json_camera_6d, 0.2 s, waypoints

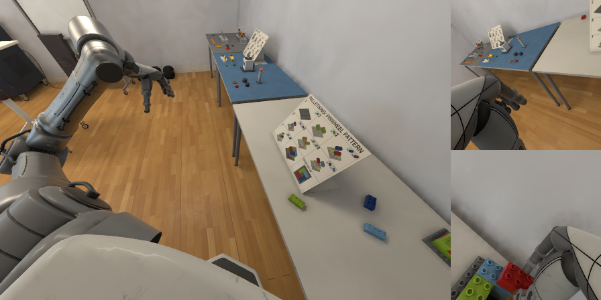R 867 332 501, 1 67 74, 95 -23 20, 13, tips 15 31 134, 17 72 135, 7 49 68, -11 47 60. L -241 -180 564, 0 67 75, -40 68 -61, 104, tips 9 10 133, 25 -112 135, 7 -113 135, -11 -113 131. Base. Camera 667, 0 -67 -75
{"right": {"position": [0.867, 0.332, 0.501], "rotation": [-0.306, -0.707, 0.638, 0.952, -0.233, 0.197], "gripper": 0.013, "thumb": [0.015, 0.031, 0.134], "index": [0.017, 0.072, 0.135], "middle": [0.007, 0.049, 0.068], "ring": [-0.011, 0.047, 0.060]}, "left": {"position": [-0.241, -0.180, 0.564], "rotation": [0.915, 0.300, -0.270, -0.404, 0.682, -0.610], "gripper": 0.104, "thumb": [0.009, 0.010, 0.133], "index": [0.025, -0.112, 0.135], "middle": [0.007, -0.113, 0.135], "ring": [-0.011, -0.113, 0.131]}, "base": [0.000, 0.000, 0.000]}

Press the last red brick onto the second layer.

{"right": {"position": [0.865, 0.332, 0.503], "rotation": [-0.305, -0.709, 0.636, 0.952, -0.229, 0.202], "gripper": 0.000, "thumb": [0.020, 0.068, 0.117], "index": [0.023, 0.035, 0.118], "middle": [0.007, 0.048, 0.068], "ring": [-0.011, 0.047, 0.060]}, "left": {"position": [-0.241, -0.180, 0.564], "rotation": [0.915, 0.300, -0.270, -0.404, 0.682, -0.609], "gripper": 0.104, "thumb": [0.009, 0.010, 0.133], "index": [0.025, -0.112, 0.135], "middle": [0.007, -0.113, 0.135], "ring": [-0.011, -0.113, 0.131]}, "base": [-0.001, 0.000, 0.000]}
